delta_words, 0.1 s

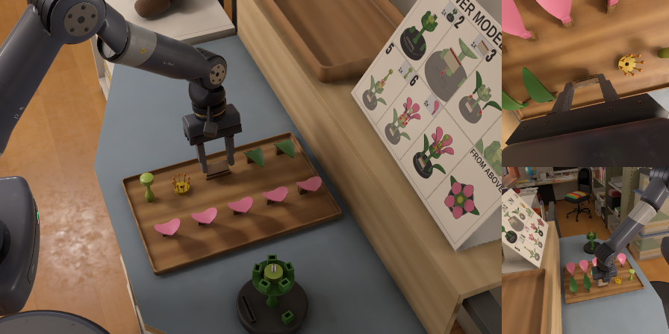R -73 1051 1000, 8 98 -19, -93 1 -36, 49. Base. Camera 1098, 0 73 68, 100 0 0

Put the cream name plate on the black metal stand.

R right 1 up 31 near 11 ccw 2 tipleft 1 close 10 B500500500
